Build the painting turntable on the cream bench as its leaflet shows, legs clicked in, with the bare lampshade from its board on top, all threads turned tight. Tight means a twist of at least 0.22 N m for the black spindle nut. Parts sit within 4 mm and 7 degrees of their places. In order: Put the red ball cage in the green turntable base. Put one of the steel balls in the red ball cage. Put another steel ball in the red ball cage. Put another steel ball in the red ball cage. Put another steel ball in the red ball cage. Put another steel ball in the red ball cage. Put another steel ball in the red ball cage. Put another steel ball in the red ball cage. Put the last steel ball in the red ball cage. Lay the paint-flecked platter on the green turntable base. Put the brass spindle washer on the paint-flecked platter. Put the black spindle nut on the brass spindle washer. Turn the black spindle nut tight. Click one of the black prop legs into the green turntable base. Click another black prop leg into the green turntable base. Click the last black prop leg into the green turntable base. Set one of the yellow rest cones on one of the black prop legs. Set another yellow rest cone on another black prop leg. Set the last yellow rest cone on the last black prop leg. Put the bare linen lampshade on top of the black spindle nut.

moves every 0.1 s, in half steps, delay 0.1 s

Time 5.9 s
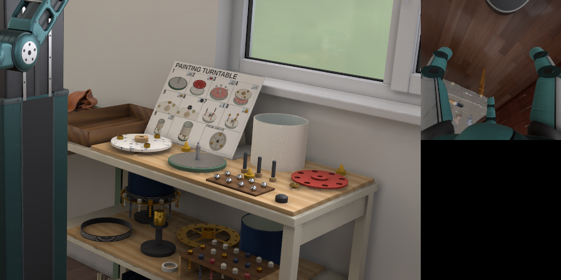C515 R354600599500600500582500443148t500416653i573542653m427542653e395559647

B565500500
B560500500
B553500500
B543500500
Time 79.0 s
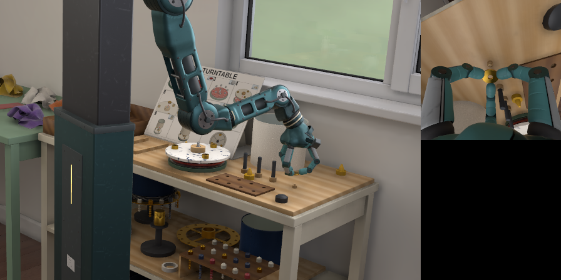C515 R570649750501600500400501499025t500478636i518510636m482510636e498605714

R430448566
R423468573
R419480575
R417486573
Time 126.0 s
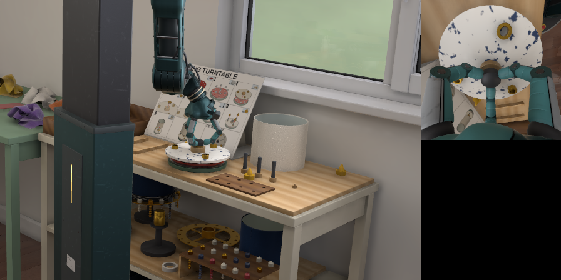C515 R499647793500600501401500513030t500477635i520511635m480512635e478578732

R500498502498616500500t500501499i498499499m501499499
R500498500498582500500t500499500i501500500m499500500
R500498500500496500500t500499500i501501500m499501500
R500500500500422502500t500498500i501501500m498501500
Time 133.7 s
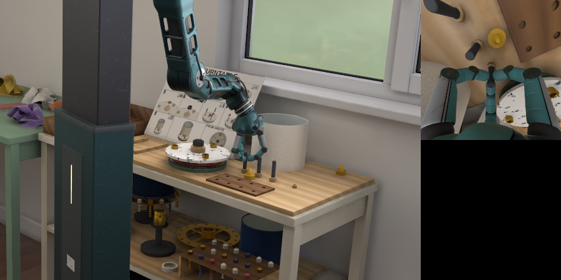C515 R537654778500600500401500516009t500488637i511506637m488507637e489580724

Rt500510491i486492487m514492487
R500498500t500514488i481489481m519489481
R500482500
R496464500i482489483m518489483
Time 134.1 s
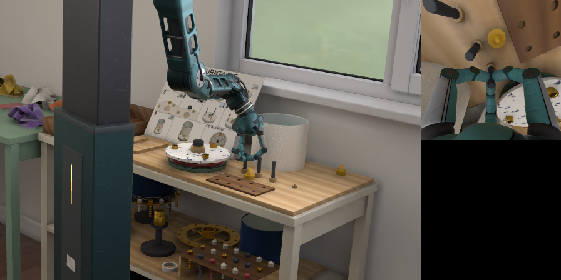C515 R537652778500600500401500517007t500489635i510506636m489506636e489580724

R478454497
R455450489
R425454483
R405456480500500502500
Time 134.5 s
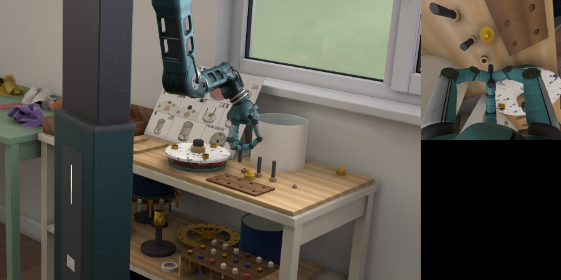C515 R531644776500600500401500517007t500489635i510506636m489506636e486581720

R393462483
R390466489
R391474511498500504500
R396480536
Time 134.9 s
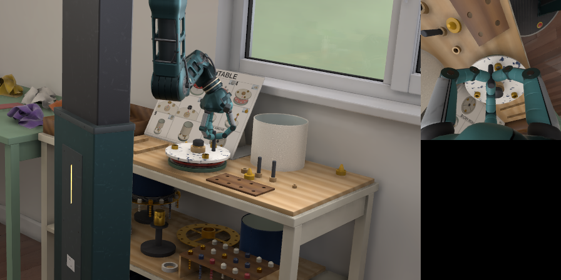C515 R506635774500600500401499517007t500489635i510506636m489506636e478584712

R406488562500500504500
R415498579
R423506585
R431512580
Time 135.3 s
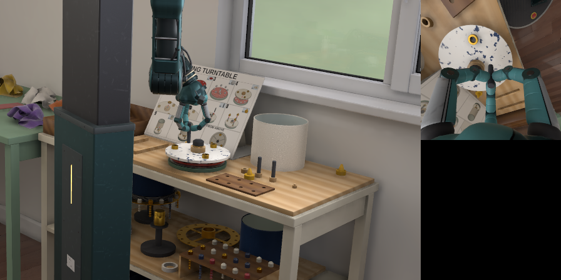C515 R489634787498600500401498517007t500489635i510506636m489506636e475582721

R451518555
R474522528
R491516509
R498506504502500502500
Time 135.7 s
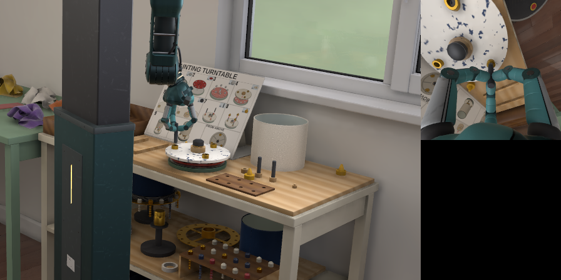C515 R481638797498600500401498517007t500489635i510506636m489506636e472577734

hold
hold
R500504498
R500506498
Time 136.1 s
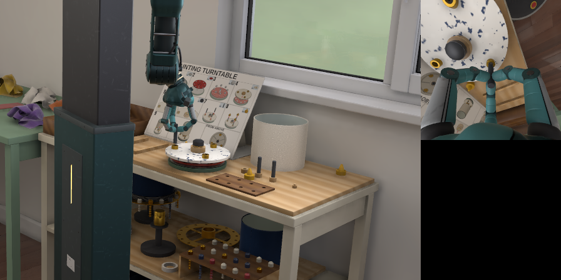C515 R480639797497600501401497517007t500489635i510506636m489506636e472577734

R500508498
R500508498
R500512500
R500518500
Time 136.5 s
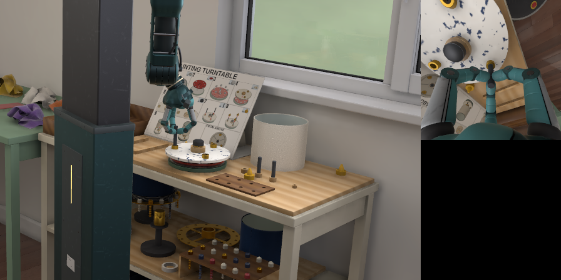C515 R480641797497600500401497517007t500489635i510506636m489506636e472577734

R500520500
R500518500
R500516500t500512491i481489482
R500520498
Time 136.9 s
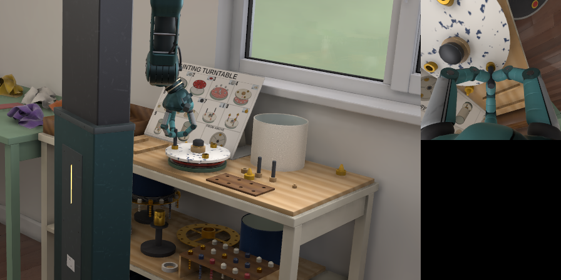C515 R480643797497600501401497517007t500489635i510506635m489506635e472577734

R500520498
Rt500513491i482489484
R502510496
R500504496
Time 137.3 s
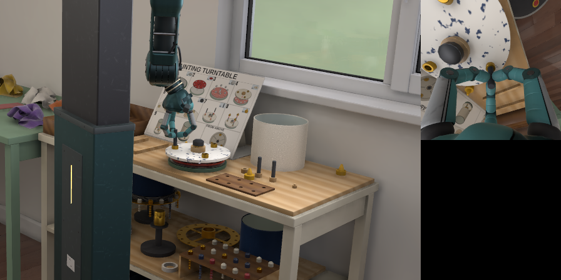C515 R480643797497600501402497517007t500489635i510506635m489506635e472577735

R500496496
R500490498500500500500
hold
hold
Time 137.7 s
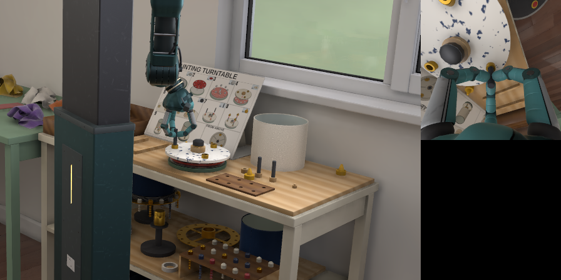C515 R481642797497600501402497517007t500489635i510506636m489506636e472577734

hold
R500494500
R500496500t500510493i486492489m514492489
R500500500t500503498i496497497m504497497
R500502500t500499500i501500500m499500500
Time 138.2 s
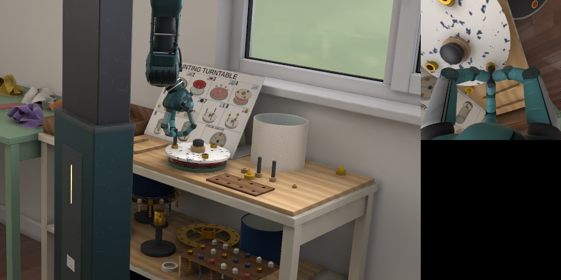C515 R481642797497600501402497517007t500489636i510506636m489506636e472577734

Rt500498500i501501500m499501500
R500496498t500498500i502501500m498501500
R500480498t500498499i502501499m498501499
R502466500t500495500i504502500m496502500
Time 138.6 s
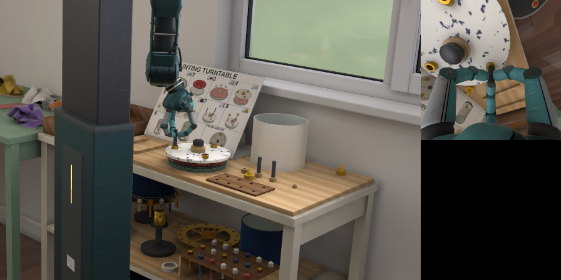C515 R481642797497600501402497517011t500487636i512507636m487507636e472577733

R508460500
R522462499
R552470501
R582480505
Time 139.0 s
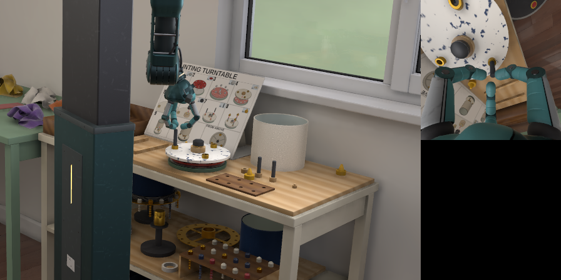C515 R484634797497600501401497517020t500482636i515509636m484509636e474578733

R600490506
R606496505498500498500
R606500501
R605502494
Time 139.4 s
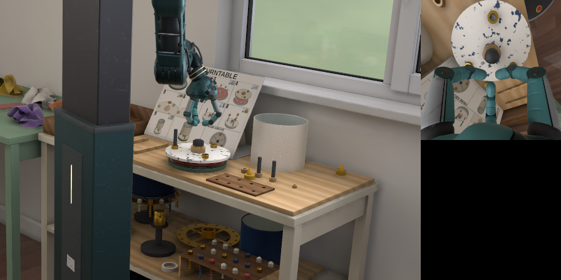C515 R504632798497600500401497517020t500482636i516509637m484509637e481576735

R602508476
R597512462
R588518443500500496500
R578520433
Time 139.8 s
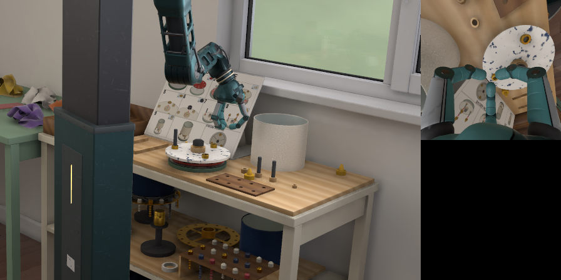C515 R525634792498600500401498517020t500482636i516509637m484509637e488577731

R573524426
R569526424
R565532426
R558534435
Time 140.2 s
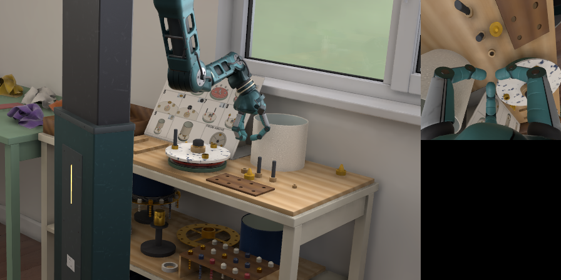C515 R539638779499600500401499517020t500482636i516509637m484509637e490580724

R539534458
R519528477498500498500
R506516492
R500506498500500498500
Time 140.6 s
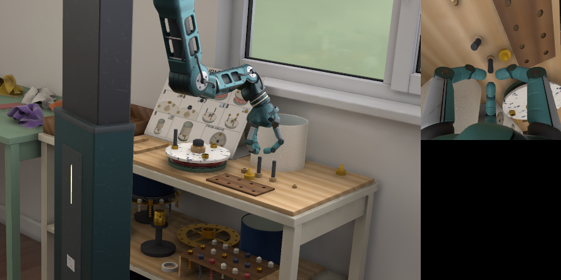C515 R547645769499600500401499517020t500482636i516509637m484509637e491581719

hold
hold
R500514502
R500530500t500503501i497499500m502499500
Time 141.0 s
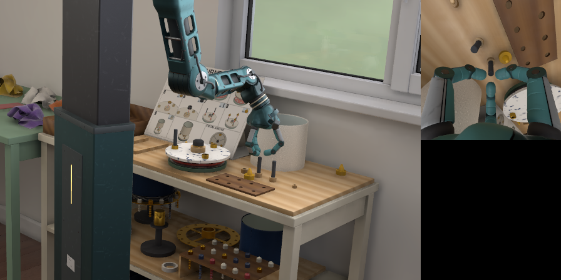C515 R547646769500600500401500517020t500482636i516509637m484509637e491581719

R500538500t500505501i496497500m504497500
R500534500t500505500
R500522500t500505500i495497500m504497500
Rt500505500i495497500m505497500
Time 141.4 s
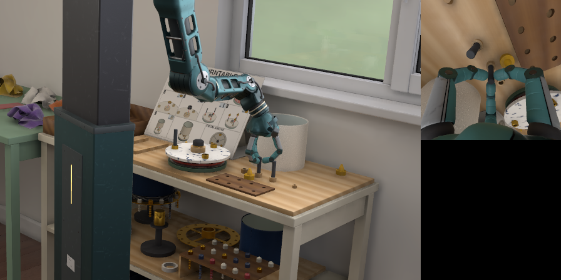C515 R547653769500600500401500517011t500487637i512507637m487507637e492581720

Rt500499500i499500500m501500500
Rt500504496i493496494m508496494
Rt500510491i485492486m515491486
R500498502t500515488i481489481m520489481
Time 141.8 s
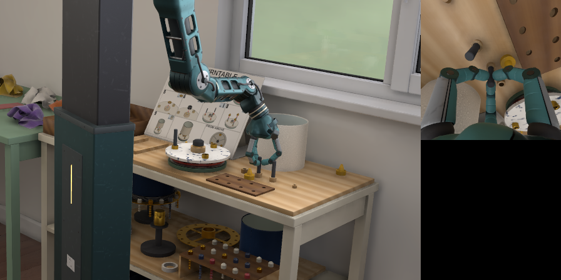C515 R547653769500600500401500517009t500488637i511506637m488507637e492581720

R500482500i481489483m519489483
R498464502
R487458515t500513490
R472460532
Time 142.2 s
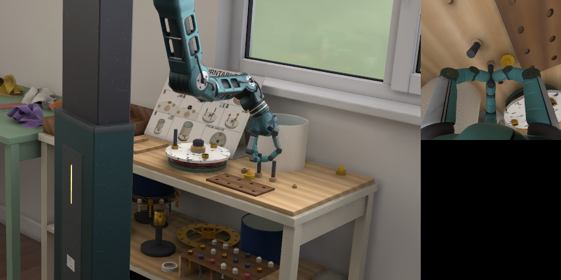C515 R547649769500600500401500517007t500489635i510506636m489506636e491581720

R452462555
R435466572500500502500
R427470582
R425474582
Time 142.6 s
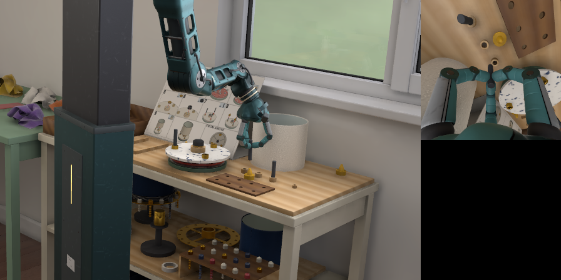C515 R538642779500600500401500517007t500489635i510506636m489506636e489580724

R425476582500500502500
R425480582500500504500
R427484580
R433492572
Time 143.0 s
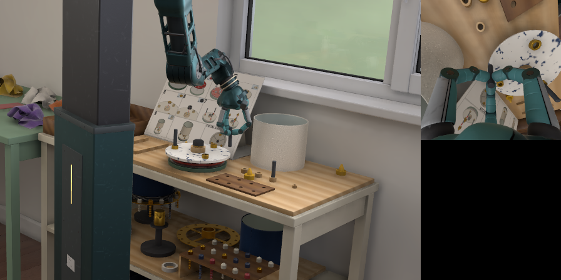C515 R520637798498600500401498517007t500489635i510506636m489506636e486574740

R455506551502500502500
R476514527
R492512507
hold
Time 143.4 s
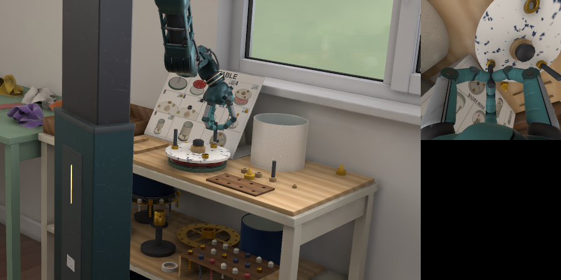C515 R512638807498600500401498517007t500489635i510506636m489506636e484570746

hold
hold
R500504500
R500506500500500502500
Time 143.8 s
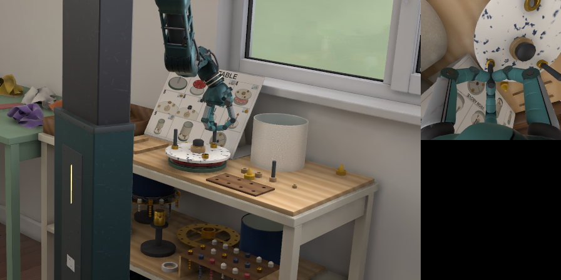C515 R512638807497600501401497517007t500489635i510506636m489506636e484570746

R500508498
R502508498
R500514500
R498516502
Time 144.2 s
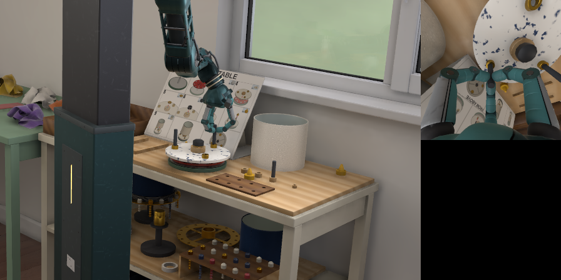C515 R512640807497600501401496517007t500489635i510506636m489506636e485570746

R498518502
R498518500
R500518500
R500522498
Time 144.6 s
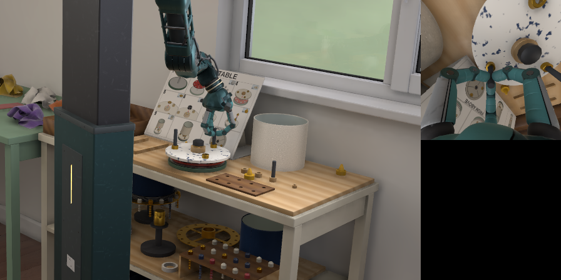C515 R512643808497600501401497517007t500489635i510506636m489506636e485569747

hold
R500518498498500500500
R500512498
R500504498
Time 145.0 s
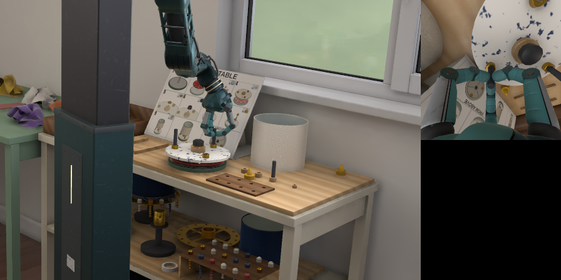C515 R512643808497600501401497517007t500489635i510506635m489506635e485569748

R500496498
R500492498
R500490500
R500492500
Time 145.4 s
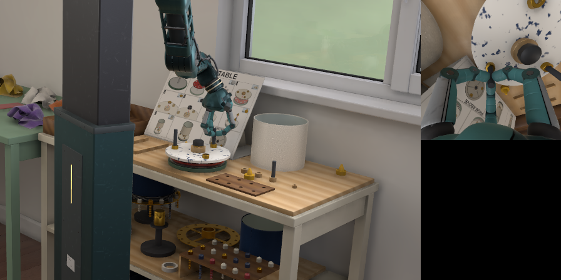C515 R512642808497600500401497517007t500489635i510506636m489506636e484570747

hold
hold
R500500500t500507495i490494492m510494492
R500504500t500500499i499500500m501500500
R500502500t500499500i501500500m499500500
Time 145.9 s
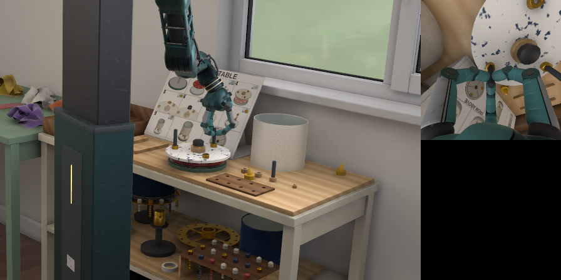C515 R512642808497600500401497517007t500489636i510506636m489506636e484569747

R500496500t500498500i502501500m499501500
R500482500t500498500m498501500
R500468498t500497499i502501499m498501499
R504462494t500495500i505503499m496502499
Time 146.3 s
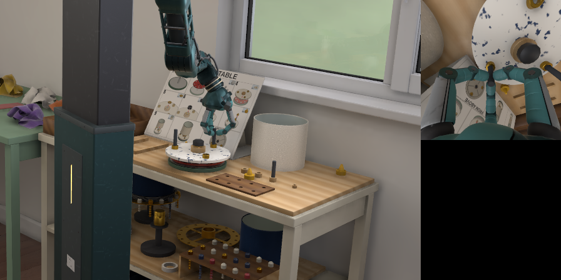C515 R512640808497600501401497517012t500486636i512507637m487507637e484570746

R513466485m497502500
R532476466i503502500
R551490447t500499501
R566502432
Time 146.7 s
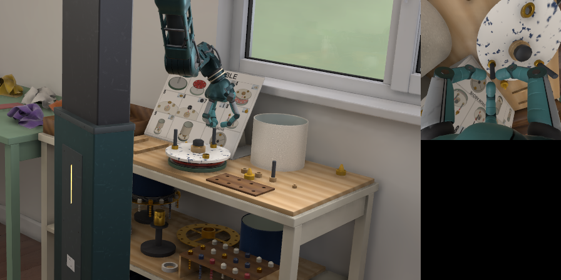C515 R516634803497600501401497517020t500482636i516509636m484509636e486574740

R573508426500500498500
R575512422
R573514424498500498500
R573514424498500498500
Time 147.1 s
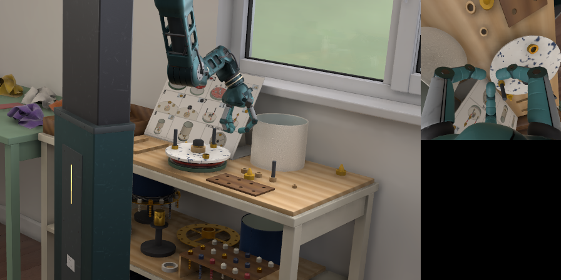C515 R529635790497600501401497517021t500481637i516509636m484509636e489577731

R573516424
R573518424500500496500
R573520426
R569522428
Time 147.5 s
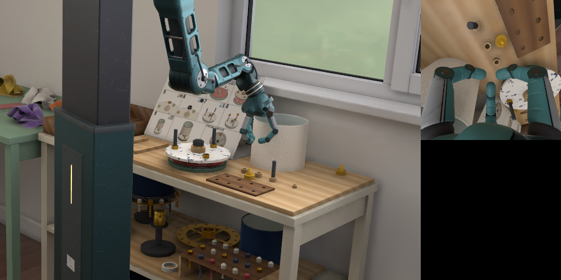C515 R547639772499600500401499517021t500482637i516509636m484509636e492581720

R560526434498500498500
R541526456
R523524479
R508514495
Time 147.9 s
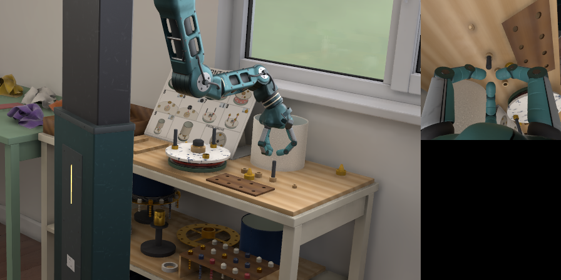C515 R557644760499600500401499517021t500481637i516509636m484509636e494581717

R502506498
hold
hold
R500514500
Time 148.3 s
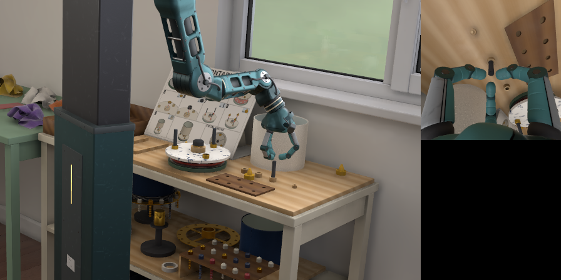C515 R558646760500600500401500517021t500481637i516509636m484509636e494581717

R500530500t500503500i498499501m502499501
R500538500t500505500i496498501m504498501
R500536500t500505500m504497500
R500522500t500505500i495497500m505497500
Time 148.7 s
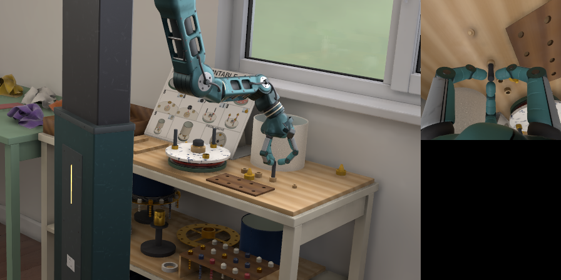C515 R558651760500600500401500517017t500484637i515509637m485509637e495581717

R498508500t500504500i495497500m505497500
Rt500504500i495497500m505497500
Rt500502497i495497496m505497496
Rt500508493i488493489m512493489
